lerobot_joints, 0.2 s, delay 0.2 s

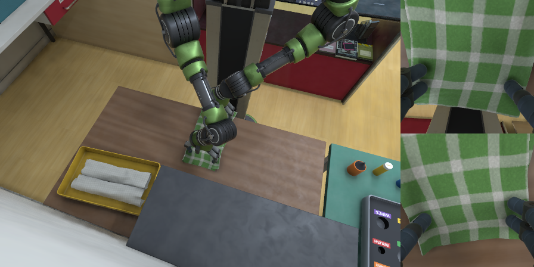R joints -42 15 50 -27 -95 -40, 394 -7 18, 0 0 -100, 6 100 0, 90, tips 0 -52 146, 12 55 147, -12 54 147. L joints -54 -23 89 39 -40 116, 188 2 18, 0 1 -100, -6 -100 -1, 91, tips 0 53 146, 12 -55 146, -12 -55 146. Torso joints 833. Base. Camera 763 120 902, -45 -16 -88, -29 96 -2
{"right_j1.pos": -41.7, "right_j2.pos": 14.7, "right_j3.pos": 50.0, "right_j4.pos": -26.9, "right_j5.pos": -94.7, "right_j6.pos": -39.8, "right_grip.pos": 71, "right_thumb_x.pos": 0.0, "right_thumb_y.pos": -52.4, "right_thumb_z.pos": 145.9, "right_index_x.pos": 11.5, "right_index_y.pos": 55.0, "right_index_z.pos": 146.7, "right_middle_x.pos": -11.5, "right_middle_y.pos": 53.9, "right_middle_z.pos": 146.9, "left_j1.pos": -53.6, "left_j2.pos": -22.9, "left_j3.pos": 89.0, "left_j4.pos": 38.6, "left_j5.pos": -40.4, "left_j6.pos": 116.0, "left_grip.pos": 73, "left_thumb_x.pos": 0.0, "left_thumb_y.pos": 53.4, "left_thumb_z.pos": 145.6, "left_index_x.pos": 11.5, "left_index_y.pos": -55.1, "left_index_z.pos": 146.2, "left_middle_x.pos": -11.5, "left_middle_y.pos": -55.2, "left_middle_z.pos": 146.2, "t1.pos": 832.8, "forward.pos": 0.0, "left.pos": 0.0, "turn_left.pos": 0.0}

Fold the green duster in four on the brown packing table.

{"right_j1.pos": -41.8, "right_j2.pos": 15.1, "right_j3.pos": 49.2, "right_j4.pos": -27.0, "right_j5.pos": -94.6, "right_j6.pos": -39.5, "right_grip.pos": 75, "right_thumb_x.pos": 0.0, "right_thumb_y.pos": -56.4, "right_thumb_z.pos": 144.8, "right_index_x.pos": 11.5, "right_index_y.pos": 55.1, "right_index_z.pos": 146.7, "right_middle_x.pos": -11.5, "right_middle_y.pos": 55.1, "right_middle_z.pos": 146.2, "left_j1.pos": -53.5, "left_j2.pos": -22.9, "left_j3.pos": 88.9, "left_j4.pos": 38.8, "left_j5.pos": -40.4, "left_j6.pos": 115.7, "left_grip.pos": 64, "left_thumb_x.pos": 0.0, "left_thumb_y.pos": 47.5, "left_thumb_z.pos": 145.6, "left_index_x.pos": 11.5, "left_index_y.pos": -50.9, "left_index_z.pos": 147.3, "left_middle_x.pos": -11.5, "left_middle_y.pos": -49.9, "left_middle_z.pos": 146.8, "t1.pos": 832.6, "forward.pos": 0.0, "left.pos": 0.0, "turn_left.pos": 0.0}
